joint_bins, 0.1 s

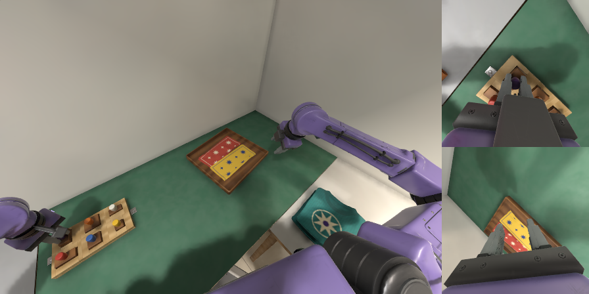R joints 129 92 62 125 -71 -97 -14, 465 -385 185, 41 -5 -91, -89 20 -41, 49. L joints 84 91 86 116 -76 -95 108, 426 452 53, 10 14 -98, 79 -61 0, 19. Torso joints 682. Base. Camera 127 -26 620, 66 -22 -72, -32 -95 0

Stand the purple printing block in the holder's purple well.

128 128 128 128 128 128 128 132 128 128 127 128 127 129 128 0 128 128 128 128
